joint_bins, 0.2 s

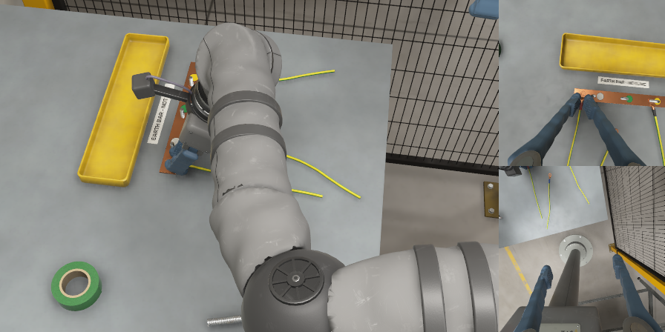R joints 105 33 -72 127 -110 129 -137, 327 -94 294, 0 0 -100, 17 -99 0, 124. L joints 81 28 -96 89 -147 88 52, 651 133 16, 39 7 -92, 19 -98 0, 6. Camera 323 575 807, 24 -50 -83, -91 -41 -2

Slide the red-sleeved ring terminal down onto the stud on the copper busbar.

128 128 128 128 128 128 128 255 129 127 128 127 130 129 126 12
